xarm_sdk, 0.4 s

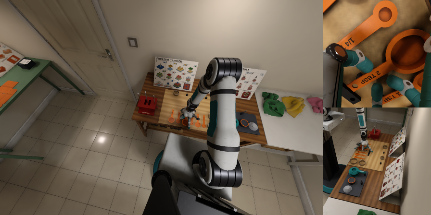R 457 113 24, 0 1 -100, -13 99 1, 29, tips 0 -23 132, 110 -36 132, 13 19 133, -13 18 132, -113 -36 129. Base. Camera 4 208 963, 45 14 -88, 31 -95 0
arm.set_servo_cartesian([456.6, 113.4, 24.3, 179.7, -0.1, -172.7])
arm.set_gripper_position(156)
arm.move_thumb(0.0, -22.7, 132.4)
arm.move_index(109.9, -35.7, 131.9)
arm.move_middle(13.3, 18.6, 132.5)
arm.move_ring(-12.9, 17.8, 132.1)
arm.move_little(-112.5, -36.3, 129.2)
base.move(0.0, 0.0, 0.0)

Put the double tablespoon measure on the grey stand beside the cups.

arm.set_servo_cartesian([456.8, 113.3, 20.9, 179.7, -0.1, -172.7])
arm.set_gripper_position(149)
arm.move_thumb(0.0, -21.9, 132.4)
arm.move_index(113.4, -36.8, 128.5)
arm.move_middle(12.2, 17.1, 132.6)
arm.move_ring(-12.2, 17.2, 132.0)
arm.move_little(-112.6, -36.3, 129.1)
base.move(0.0, -0.1, 0.0)
